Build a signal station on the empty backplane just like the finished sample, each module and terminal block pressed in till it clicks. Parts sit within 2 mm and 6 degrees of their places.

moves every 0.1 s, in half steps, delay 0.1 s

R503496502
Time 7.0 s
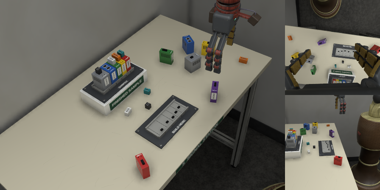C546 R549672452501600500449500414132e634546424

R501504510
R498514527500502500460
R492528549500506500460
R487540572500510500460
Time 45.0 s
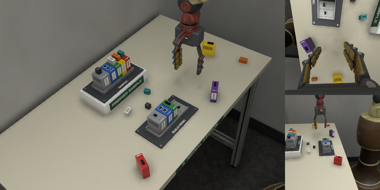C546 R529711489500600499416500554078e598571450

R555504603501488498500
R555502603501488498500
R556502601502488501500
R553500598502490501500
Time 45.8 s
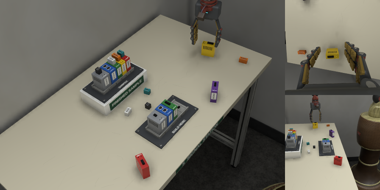C546 R551713529500600499409500541080e607576471

R518498527
R511498513
hold
hold
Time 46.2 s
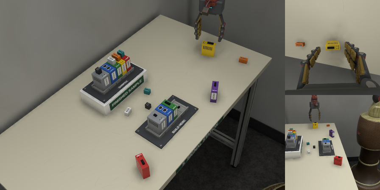C546 R555713537500600500409500541080e609577474

hold
hold
hold
R499496495
hold
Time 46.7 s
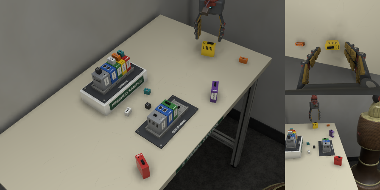C546 R554713537500600500409500541080e608577474

hold
hold
R500514496
R501530494
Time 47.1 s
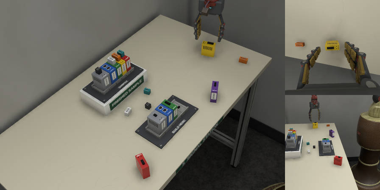C546 R554713536500600500409500541080e608577474

R501542494
R500536500
R501530498
R502520497500500500467
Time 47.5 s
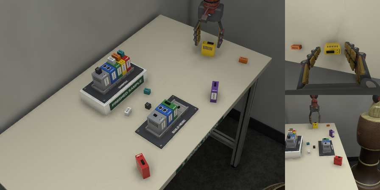C546 R554722536500600500409500541080e606581476

R502510497
R502506497
hold
hold
